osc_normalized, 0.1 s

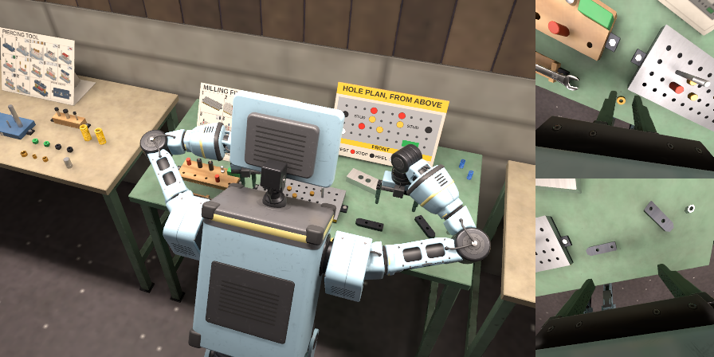R 377 -341 184, -1 0 -100, 0 -100 0, 110. L 395 190 103, 1 0 -100, 24 -97 0, 29. Base. Camera -763 -315 1468, 64 24 -73, 31 -95 -4

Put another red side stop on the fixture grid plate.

[0.000, 0.000, 0.000, 0.000, 0.000, 0.000, -1.00, 0.012, 0.152, -0.001, 0.000, 0.000, 0.000, 0.48, 0.000, 0.000, 0.000]
